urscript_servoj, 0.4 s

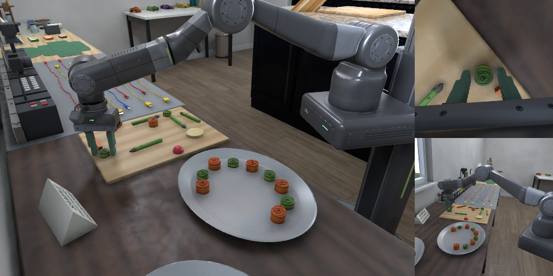R joints -8 81 22 0 76 -72, 819 39 27, 0 0 -100, 98 -18 0, 41. Torso joints 452. Camera 631 793 461, -12 -87 -49, -99 15 -2
servoj([-0.1355, 1.4189, 0.3903, 0.0037, 1.3315, -1.2567])
rq_move(159)
set_torso([0.452])

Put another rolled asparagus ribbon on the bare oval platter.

servoj([-0.1359, 1.4156, 0.3969, 0.0028, 1.3267, -1.2562])
rq_move(172)
